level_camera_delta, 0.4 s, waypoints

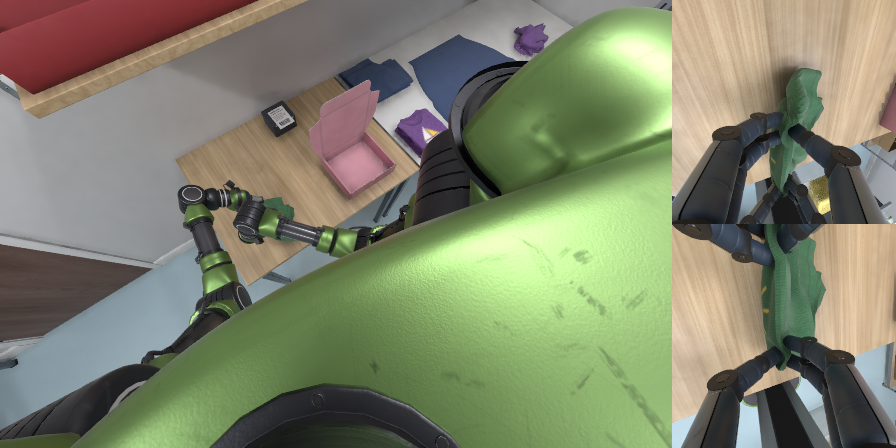R -244 808 238, 20 94 29, 81 -33 49, 0, tips 0 -9 145, 12 8 147, -12 7 147. L -299 808 329, 33 94 10, 85 -34 41, 1, tips 0 11 146, 12 -8 147, -12 -6 147. Base. Camera 1700, 0 95 31, 100 0 0

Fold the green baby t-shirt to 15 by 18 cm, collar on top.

R523458520496498510500t500524487i500479490m500480489 L522458519497497510499t500473484i500520490m500521489 B500500500
